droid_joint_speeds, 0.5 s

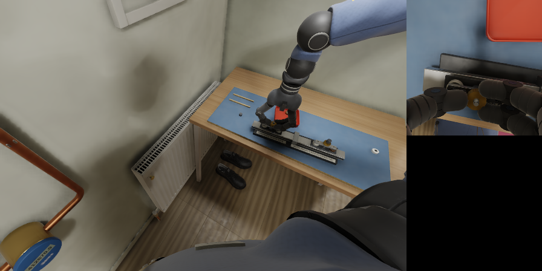R joints -34 121 21 133 -60 7 -84, 530 -421 68, 0 0 -100, -59 -81 0, 11, tips 0 -18 158, 15 14 159, -15 15 159. Torso joints 536. Base. Camera 139 -15 606, 60 -17 -78, -26 -96 1

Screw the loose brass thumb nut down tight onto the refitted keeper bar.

[-0.03, -0.06, 0.08, -0.01, -0.08, 0.00, 1.82, 1.00, 0.000, 0.000, 0.000, 0.000, 0.000, 0.000, 0.000, 0.000, 0.000, -0.002, 0.000, 0.000, 0.000]
